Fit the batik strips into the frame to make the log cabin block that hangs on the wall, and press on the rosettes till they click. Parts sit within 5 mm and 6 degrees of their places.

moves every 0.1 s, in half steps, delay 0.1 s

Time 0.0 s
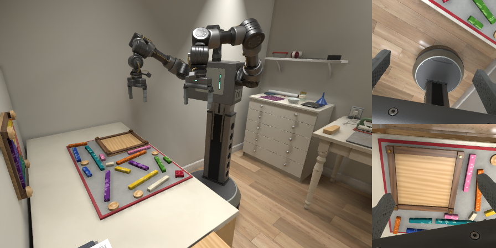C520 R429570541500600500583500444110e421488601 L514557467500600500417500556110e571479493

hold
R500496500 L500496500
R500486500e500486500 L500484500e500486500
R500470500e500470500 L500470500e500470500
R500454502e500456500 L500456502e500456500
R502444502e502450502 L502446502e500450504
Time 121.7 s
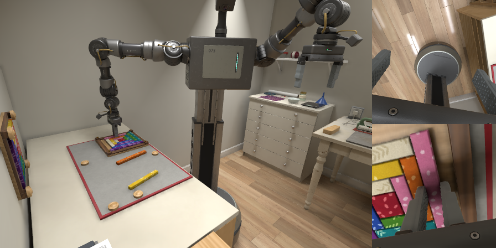C520 R390630540501600500438501578025e387498530 L608524417500600500401500488110e634446474

R502494500
R508472492e502472506
R515450477500498500500e505446514
R530454453500496500500
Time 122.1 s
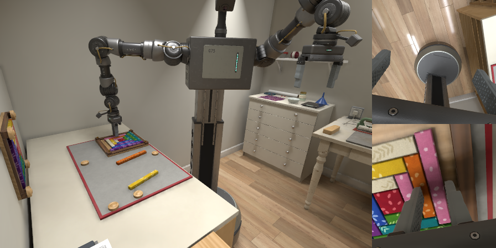C520 R391626539501600499438501578029e388496530 L608524417500600500401500488110e634447475

R545472426500494500500
R556490409500494500500
R557496403500494500500
R559500401500494500500
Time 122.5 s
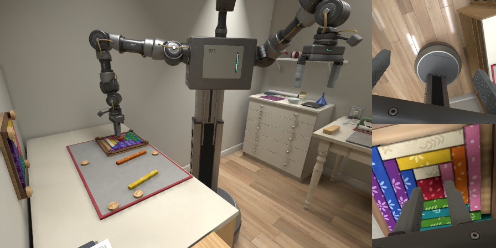C520 R400621525500600500435501576029e388489531 L608524417500600500401500488110e634447475

R559500401500494500500
R561500403500494500500
R561500403500494500500
R561500401500494500500
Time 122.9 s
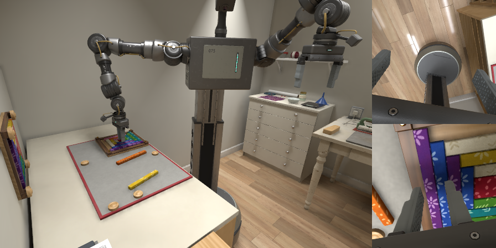C520 R412621506500600499432501573029e388495527 L608524417500600500401500488110e634447475

R559500401500494500500
R559502403502494500500
R559502401502494500500
R559500403500494500500
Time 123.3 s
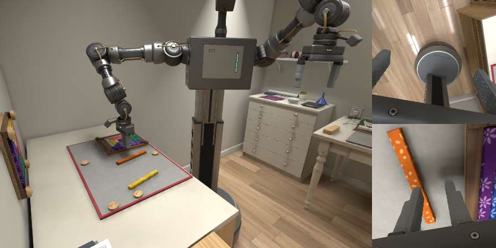C520 R423621489500600500429500570029e389507517 L608524417500600500401500488110e634447475

R560500405500494500500
R561500403500494500500e534554414
R561500403500494500500e540546410
R559498401500494502500e546538408
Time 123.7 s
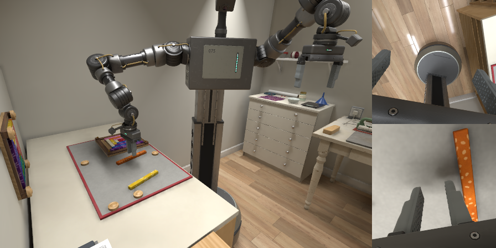C520 R437621467501600500426501567029e394520502 L608524417500600500401500488110e634447475

R560500405500494502500e552536411
R561502403500494500500e556532413
R560506405500494500500
R552508415500494500500
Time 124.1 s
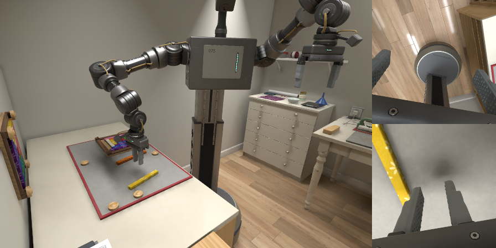C520 R449622448500600500423500564029e404527484 L608524417500600500401500488110e634447475

R541510432
R524508461
R507504488498498500500
R500500500
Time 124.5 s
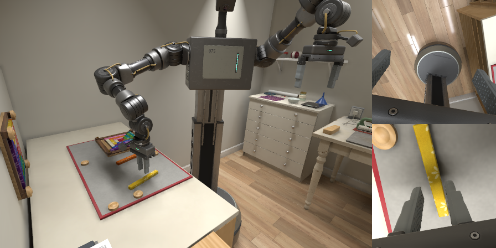C520 R457623436500600500422500562029e414531473 L608524417500600500401500488110e634447475

hold
hold
R500528502
R500552502
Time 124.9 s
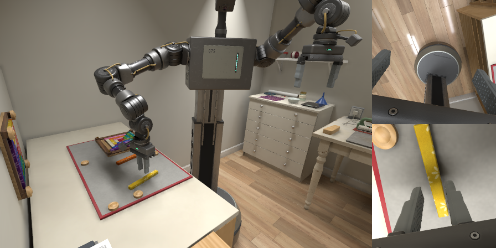C520 R457623436500600500421501561029e414531473 L608524417500600500401500488110e634447475

R500556502
R500536500500500500500
R498518500
hold
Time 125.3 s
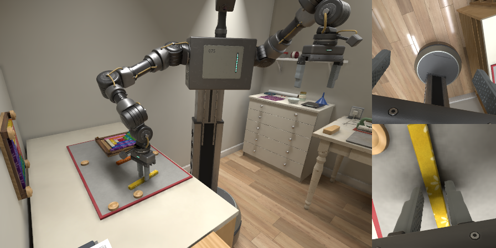C520 R456633436500600500421500562029e416536473 L608524417500600500401500488110e634447475

hold
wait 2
R500500500500500500470
hold
hold
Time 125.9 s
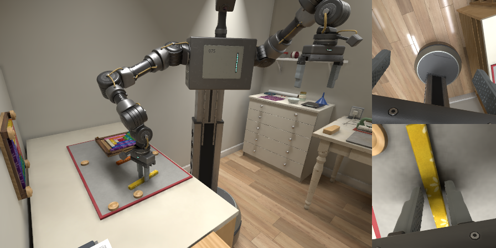C520 R456633436500600500421500562029e416536473 L608524417500600500401500488110e634447475

hold
hold
hold
R498480502
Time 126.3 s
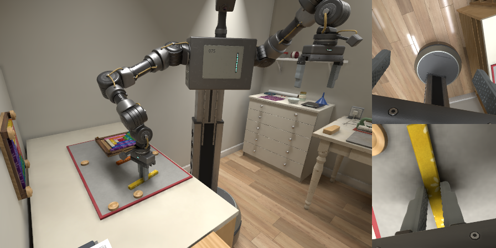C520 R456633436500600500421500561018e416536473 L608524417500600500401500488110e634447475

R494444506
R479428523500492500500
R458444550500478500500
R439472573502466500500
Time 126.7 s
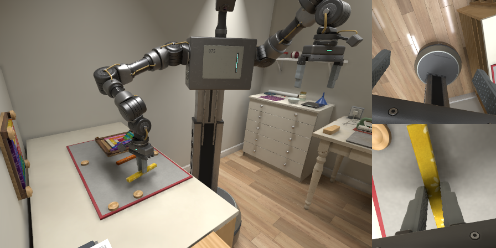C520 R454623439500600500419500559018e413532475 L608524417500600500401500488110e634447475

R432490579500462500500
R428498582500462500500
R428500582500462500500
R428500584500462500500
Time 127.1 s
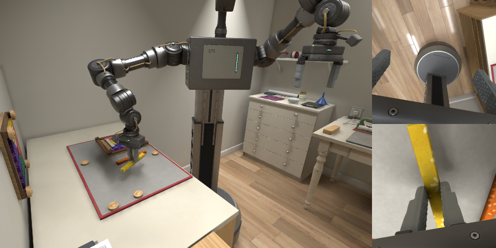C520 R440621454500600500407500536018e401525489 L608524417500600500401500488110e634447475

R428500584500462500500
R428498584500462500500
R428498584500462500500
R426500584500462500500
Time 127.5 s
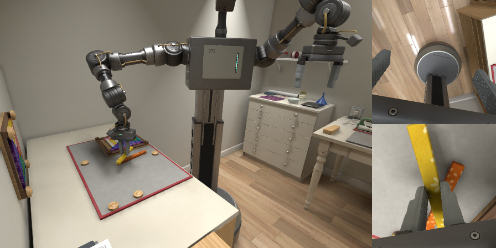C520 R425621471500600500401500510018e392516505 L608524417500600500401500488110e634447475

R428500582500462500500
R428500582500462500500
R428498582500462500500
R428498582500462500500
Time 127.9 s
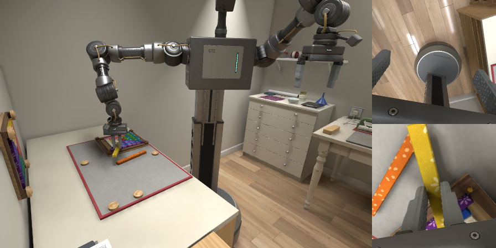C520 R410621487500600500401500484018e388505519 L608524417500600500401500488110e634447475

R428498584500460500500e498456546
R428502584500460500500e500464542
R430504581500462500500
R434506575500462500500
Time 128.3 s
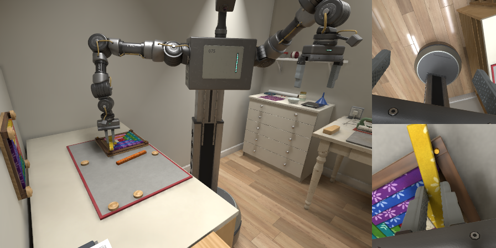C520 R396621503500600500409500458018e388496528 L608524417500600500401500488110e634447475

R441510567500462500500
R460510546500470500500
R481506523500484502500
hold
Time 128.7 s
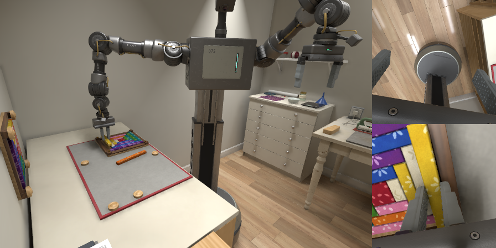C520 R385623514501600500421500439018e388492530 L608524417500600500401500488110e634447475

hold
hold
hold
R500510500502498498500
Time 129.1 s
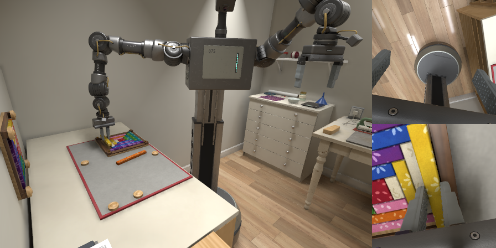C520 R385623515500600500421500438018e388492530 L608524417500600500401500488110e634447475

R500522498
R500528500
R502526500
R504520498
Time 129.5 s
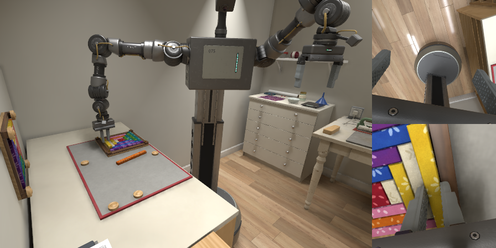C520 R385627514501600501422501438018e388496528 L608524417500600500401500488110e634447475

R506510498
R504504500
hold
hold
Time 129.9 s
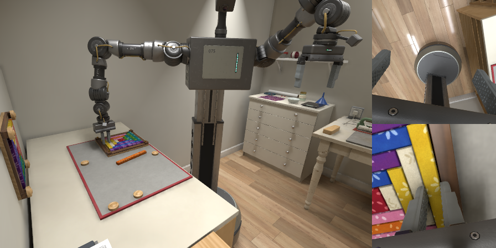C520 R386630514501600501422501438018e388498527 L608524417500600500401500488110e634447475

hold
R500500500500500500511
hold
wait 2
R504484498500504500500
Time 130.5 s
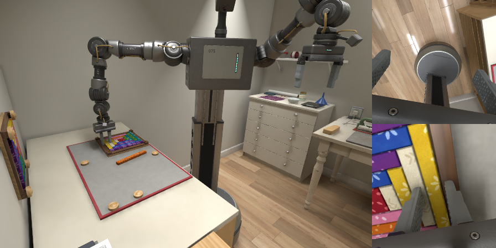C520 R386630514501600501422501438029e388498527 L608524417500600500401500488110e634447475

R512458493500510500500
R529448481500524500500
R548462466500544500500
R568482455500558500500
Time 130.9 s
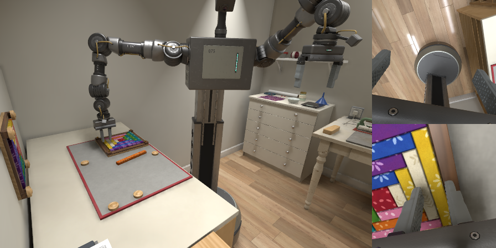C520 R388624513501600501417501444029e388493530 L608524417500600500401500488110e634447475

R576494448500564500500
R577500444500564500500
R575500444500564500500
R578500446500564500500
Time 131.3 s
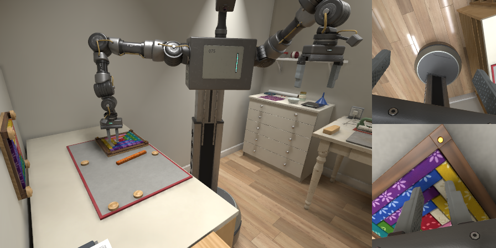C520 R402621503501600500402501482029e388495528 L608524417500600500401500488110e634447475

R578500448500564500500
R580502446500566500500
R578504446500566500500
R570506451500564500500
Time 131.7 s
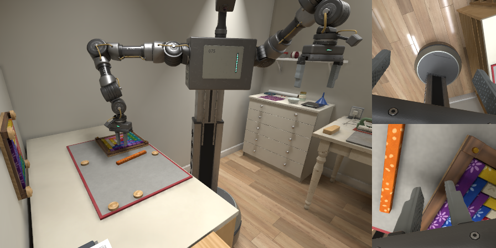C520 R416621494501600500402501521029e388504520 L608524417500600500401500488110e634447475

R560510459500564500500
R543510470500552500500
R523506487500528500500
hold
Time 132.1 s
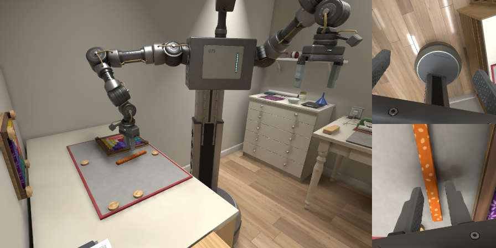C520 R429623485500600500420501560029e390513511 L608524417500600500401500488110e634447475

hold
hold
hold
hold
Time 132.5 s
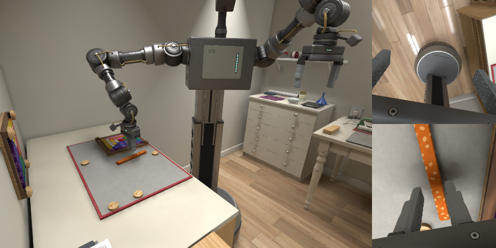C520 R431623484500600500425501566029e390514511 L608524417500600500401500488110e634447475

R498528500
R498552500e509526480
R500556500e511528475
R500536496
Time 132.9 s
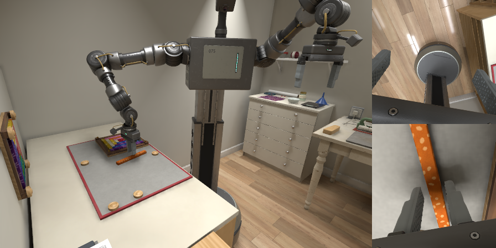C520 R431630484500600500425500566029e391516509 L608524417500600500401500488110e634447475

R500518500
hold
hold
hold
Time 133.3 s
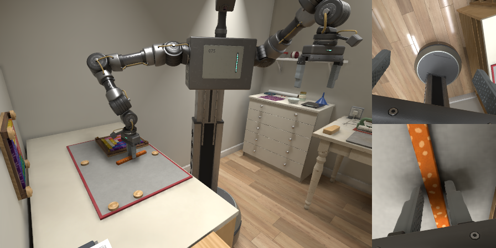C520 R431633484500600500425500566029e392519507 L608524417500600500401500488110e634447475

hold
R500500500500500500470
R500500500
hold
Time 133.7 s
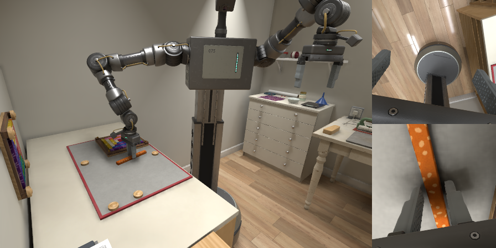C520 R431633484500600500425500566029e392519507 L608524417500600500401500488110e634447475

hold
hold
hold
R498480502
R494444508
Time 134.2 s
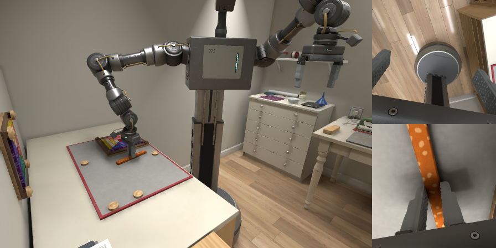C520 R431633484500600500425500566018e392519507 L608524417500600500401500488110e634447475

R481430527500502500500
R465446554500506500500
R448472577502508500500
R438488587502508500500
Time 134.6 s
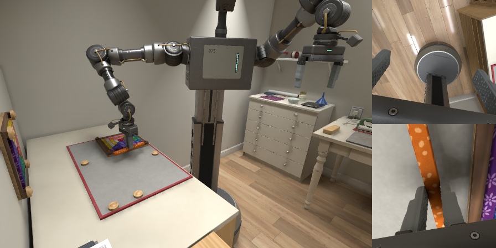C520 R426622491500600500426500568018e389510515 L608524417500600500401500488110e634447475

R434498591500506500500
R434500591500506500500
R434500591500508500500
R436498591500508500500e502454542
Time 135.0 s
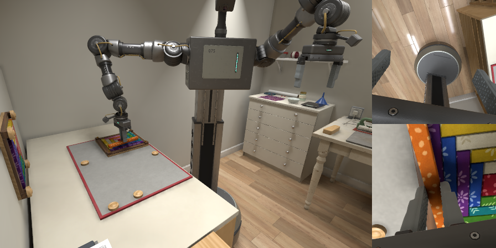C520 R412621509500600500430500571018e388498526 L608524417500600500401500488110e634447475

R434498591500508500500e504464538
R436498591500508500500
R436500591500508500500
R436504591500508500500
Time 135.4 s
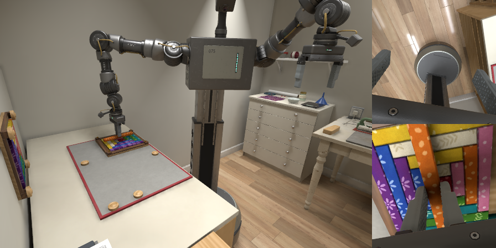C520 R401621524500600500433500574018e388490533 L608524417500600500401500488110e634447475

R440508583500506500500
R447510573500506502500
R464508552500506502500e497516484
R483504525
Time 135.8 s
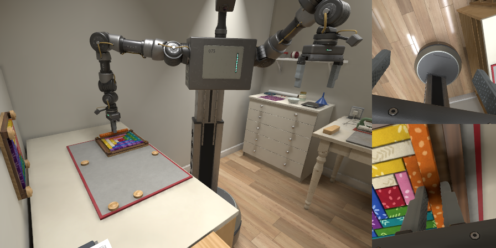C520 R389623541500600500437500578018e388490534 L608524417500600500401500488110e634447475

hold
hold
hold
R502510500
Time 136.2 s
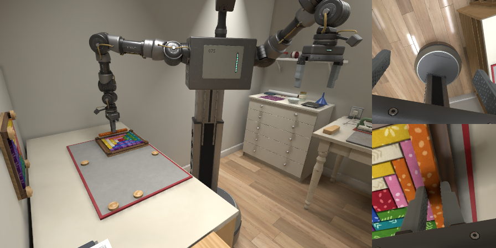C520 R386623544500600500438500579018e388491533 L608524417500600500401500488110e634447475

R500522500498498498500
R500526500e497534480
R500522500e499526476
R504512502e499518482
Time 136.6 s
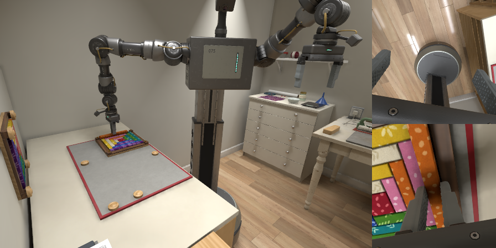C520 R386627544501600499438501578018e388495530 L608524417500600500401500488110e634447475

R508506504
R506504504
R504510504
R500508500
